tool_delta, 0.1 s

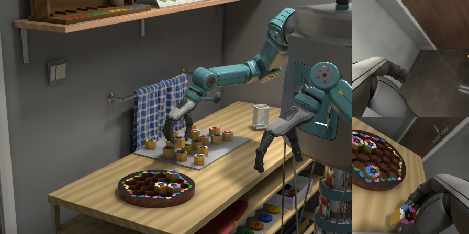R 14 660 1898, 1 100 1, -90 1 -44, 32, tips 15 24 124, 20 70 125, 3 70 125. L 247 509 1299, 0 100 0, 89 0 46, 96, tips 15 12 123, 21 -106 124, 4 -106 125. Base. Camera 767, 0 29 96, 100 0 0

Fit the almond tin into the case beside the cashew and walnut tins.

R554538499499500517485t502518495i500489497m500493498 L500500500 B500500500
